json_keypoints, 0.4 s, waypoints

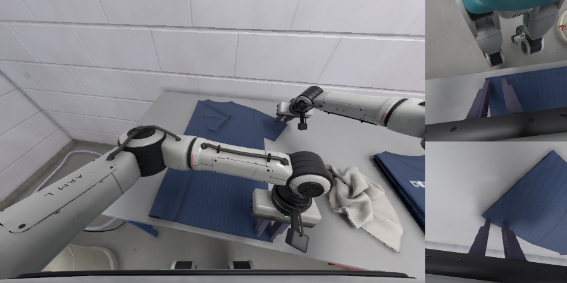R 722 -356 820, 56 -10 -82, 18 98 0, 28. L 226 -150 816, -17 4 -98, 17 98 1, 27. Base. Head 0 48. Camera 149 0 1289, 67 0 -74, 0 -100 0
{"right": {"points": [654.5, -344.2, 918.2, 717.9, -379.5, 819.7, 726.2, -332.7, 819.7]}, "left": {"points": [246.6, -154.6, 934.0, 230.0, -126.6, 816.1, 221.6, -173.3, 815.7]}, "base": [0.0, 0.0, 0.000], "head": [-0.001, 0.839]}

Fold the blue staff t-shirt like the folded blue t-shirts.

{"right": {"points": [656.7, -344.3, 915.7, 720.5, -374.7, 816.9, 727.1, -337.8, 816.9]}, "left": {"points": [246.5, -154.0, 932.1, 229.1, -131.4, 814.1, 222.6, -168.3, 813.9]}, "base": [-0.2, 0.1, -0.001]}
